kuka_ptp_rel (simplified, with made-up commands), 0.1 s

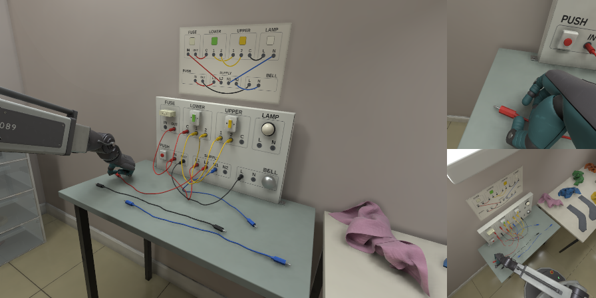R joints -38 69 46 0 -28 45, 528 414 800, -10 47 -88, 100 5 -9, 7, tips 18 29 104, 18 66 105, 6 36 87, -9 31 78, -19 32 70. Torso joints 667. Base. Camera 239 -446 1191, 70 65 -29, 70 -71 8

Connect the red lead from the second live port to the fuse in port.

PTP_REL {A1 -0.28, A2 -0.37, A3 4.2, A4 -0.44, A5 0.36, A6 0.62}
GRIP(6.8)
